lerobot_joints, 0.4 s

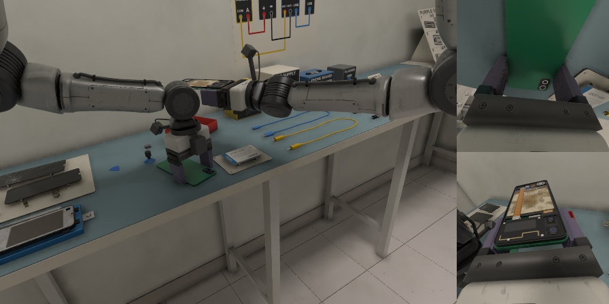R joints -14 18 -37 106 -38 8 44, 351 -10 1013, 71 70 0, 70 -71 -1, 74. L joints 32 30 -95 107 30 -76 118, 246 86 864, -1 -1 -100, 52 -86 0, 74. Torso joints 574. Base. Camera -333 115 1193, 87 -18 -45, -25 -96 -9
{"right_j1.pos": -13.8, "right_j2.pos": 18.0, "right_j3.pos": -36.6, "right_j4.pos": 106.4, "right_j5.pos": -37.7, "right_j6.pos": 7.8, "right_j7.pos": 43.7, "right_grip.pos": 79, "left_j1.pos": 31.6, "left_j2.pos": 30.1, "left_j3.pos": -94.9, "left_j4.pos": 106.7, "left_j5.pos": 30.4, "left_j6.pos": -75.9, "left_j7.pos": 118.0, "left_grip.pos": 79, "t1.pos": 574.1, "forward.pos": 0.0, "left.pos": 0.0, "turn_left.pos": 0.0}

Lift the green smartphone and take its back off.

{"right_j1.pos": -13.8, "right_j2.pos": 17.9, "right_j3.pos": -36.5, "right_j4.pos": 106.3, "right_j5.pos": -37.7, "right_j6.pos": 8.0, "right_j7.pos": 43.6, "right_grip.pos": 64, "left_j1.pos": 31.6, "left_j2.pos": 30.1, "left_j3.pos": -94.9, "left_j4.pos": 106.6, "left_j5.pos": 30.4, "left_j6.pos": -75.8, "left_j7.pos": 117.9, "left_grip.pos": 96, "t1.pos": 574.2, "forward.pos": 0.1, "left.pos": -0.1, "turn_left.pos": 0.0}
